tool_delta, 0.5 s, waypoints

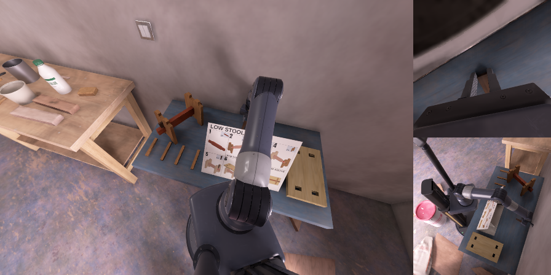R 275 794 665, 1 100 2, 87 0 -50, 25. Base. Camera 806, 0 83 55, 100 0 0

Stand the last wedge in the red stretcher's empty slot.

R500496492500500500493 B500499501
